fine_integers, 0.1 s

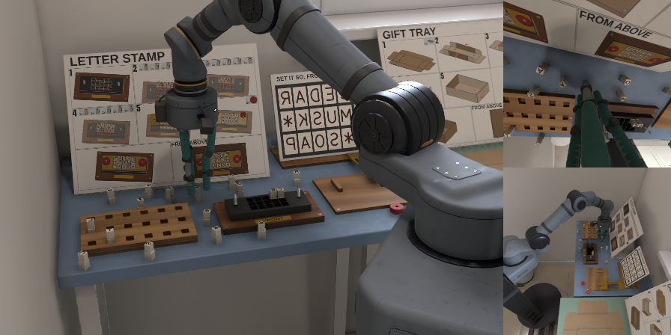R 632 -230 39, 0 0 -100, 5 -100 0, 26. Base. Camera -56 813 658, 43 -80 -43, -89 -46 -2
63153,-22969,3865,-31364,-780,-5,2579,0,0,0

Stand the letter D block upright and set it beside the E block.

63186,-22979,3911,-31406,-781,-53,2583,2,3,3
